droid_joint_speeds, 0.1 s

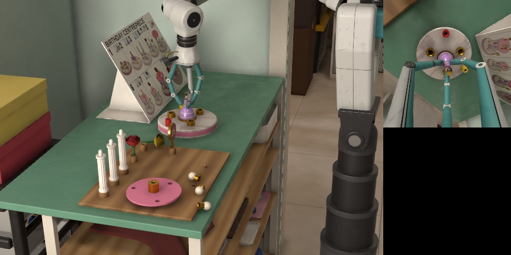R joints 106 33 -116 92 -86 75 -67, 551 -129 82, 7 -11 -99, 55 -83 13, 21, tips 0 -17 198, 15 9 199, -15 8 199. Torso joints 376. Camera -169 1614 813, 34 -85 -40, -93 -37 -2

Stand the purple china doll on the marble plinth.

[0.00, 0.00, 0.00, 0.00, 0.00, 0.00, 0.00, 0.80, 0.000, -0.014, 0.003, 0.015, 0.004, 0.011, -0.009, 0.001, 0.002, 0.000]
